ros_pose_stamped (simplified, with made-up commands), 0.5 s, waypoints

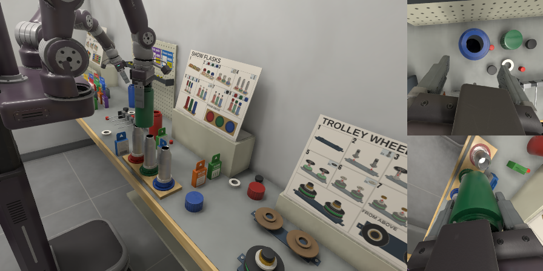R 299 -193 305, -1 2 -100, 76 65 1, 70. L 546 501 196, 39 -11 -92, -27 -96 1, 88. Base. Camera -97 -918 598, 63 62 -46, 74 -67 10
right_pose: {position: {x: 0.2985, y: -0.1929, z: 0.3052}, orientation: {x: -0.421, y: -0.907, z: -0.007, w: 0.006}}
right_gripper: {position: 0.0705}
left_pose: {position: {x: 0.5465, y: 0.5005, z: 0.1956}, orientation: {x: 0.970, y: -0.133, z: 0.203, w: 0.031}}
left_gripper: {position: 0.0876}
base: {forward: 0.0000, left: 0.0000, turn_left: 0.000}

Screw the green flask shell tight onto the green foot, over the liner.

right_pose: {position: {x: 0.2938, y: -0.2397, z: 0.2963}, orientation: {x: -0.363, y: -0.932, z: -0.002, w: 0.004}}
right_gripper: {position: 0.0567}
left_pose: {position: {x: 0.5467, y: 0.4998, z: 0.1961}, orientation: {x: 0.970, y: -0.133, z: 0.203, w: 0.031}}
base: {forward: 0.0000, left: 0.0001, turn_left: 0.000}
